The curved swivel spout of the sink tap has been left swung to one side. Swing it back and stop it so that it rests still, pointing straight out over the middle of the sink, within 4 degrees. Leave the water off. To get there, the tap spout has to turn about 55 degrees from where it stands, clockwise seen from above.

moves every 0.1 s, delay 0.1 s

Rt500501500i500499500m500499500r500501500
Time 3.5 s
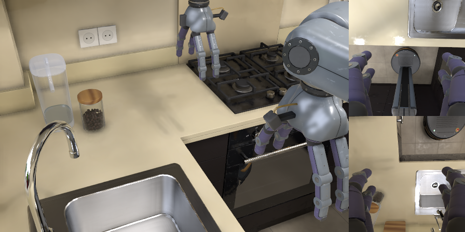C534 R516624507500600500538500408152t522413676i522587676m478587676r478413676e613542547 L555613372500600500462500592152t522588676i522412676m478412676r478588676e626564294

R497499497500499501500t500509500i500491500m500491500r500509500
R493497493499498501500t500512500i500488500m500488500r500512500
R485494486498495503500t500510500i500489500m500489500r500511500
R477493478497493505500t500507499i500490499m500490499r500510499
R473492474496492505500t500505500i500489500m500489500r500511500
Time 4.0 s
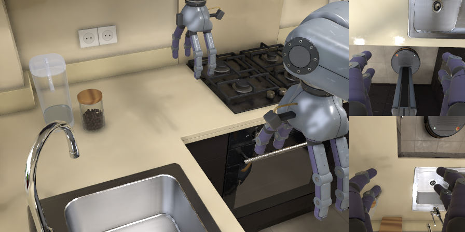C534 R510621501496600497544499410127t522427676i522572676m478572676r478428676e608549547 L555613372500600500462500592152t522588676i522412676m478412676r478588676e626564295

R473492475497491505500t500505500i500489500m500489500r500511500
R474492477497492505500t500507500i500488500m500488500r500512500
R474492476496492505500t500508500i500489500m500489500r500511500e474556488
R474492475496492506500t500509500i500489500m500489500r500511500e474546483
R472490473497491507500t500509500i500488500m500488500r500512500e473536479
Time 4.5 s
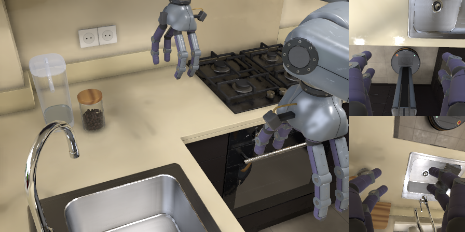C534 R495617487488599488558497419098t522438676i522554676m478554676r478446676e595575542 L555614372500600500462500592152t522588676i522412676m478412676r478588676e626564295

R469491469497490507500t500509500i500495500m500495500r500505500e470530474
R465490466496490507500t500509500i500495500m500495500r500505500
R464491465495489507500t500509500i500497500m500497500r500503500
R464492466495489508500t500499500
R464492466496489508500t500510499i500482497m500482497r500518497
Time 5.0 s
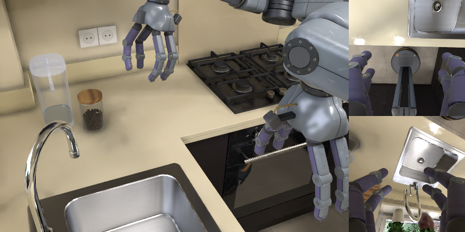C534 R476612469480595477574499433077t522450676i522546676m478546676r478454676e579588526 L555614371500600500462500592152t522588676i522412676m478412676r478588676e626564294

R464492466496489508500t500505500i500499500m500499500r500501500
R463492466495489508500t500512499i500489498m500489498r500512498
R463494465495489508500t500499500i500508501m500508501r500492501
R463496465495490509500
R463498466495490509500
